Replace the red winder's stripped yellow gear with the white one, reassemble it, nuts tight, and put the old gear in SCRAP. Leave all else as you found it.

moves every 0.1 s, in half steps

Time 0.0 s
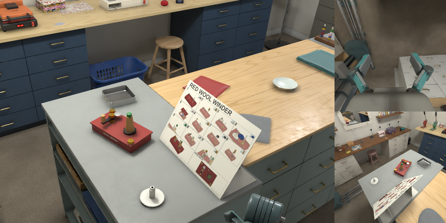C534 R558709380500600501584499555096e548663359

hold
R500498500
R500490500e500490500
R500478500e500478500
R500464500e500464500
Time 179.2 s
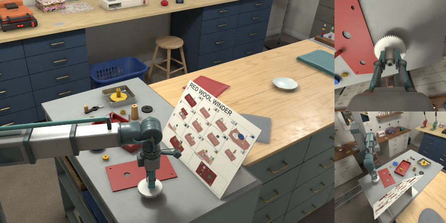C534 R491728479500600500525500403021e467674474

R453434595500482500500
R447436607500480500500
R445440613500478500500
R442444616500476500500
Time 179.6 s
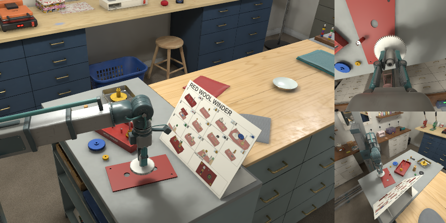C534 R483717497500600500536499407021e459665489

R443446619500476500500
R442450621502476501500
R442452621502476501500
R440456622502476501500
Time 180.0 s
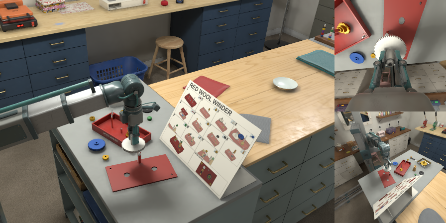C534 R473709517500600500549500413021e451658506

R440460622500476500500
R439462624500476500500
R439466624502476501500
R438470626502476501500
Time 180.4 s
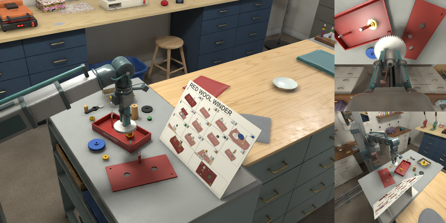C534 R463702538500600500561499421021e442652524

R438476626502476501500
R437482627500474500500
R437492627500474500500
R438504626502474501500
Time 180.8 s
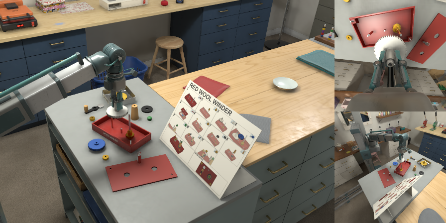C534 R452700559501600499572499430021e434649542

R445524613502478501500
R452540596502482501500
R466546567502488501500
R481544540502492501500
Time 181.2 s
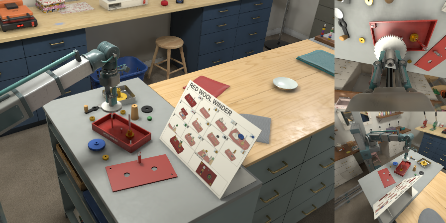C534 R444706575500600500578500438021e427653557

R491534519
R498524506500498500500
R499512502
hold
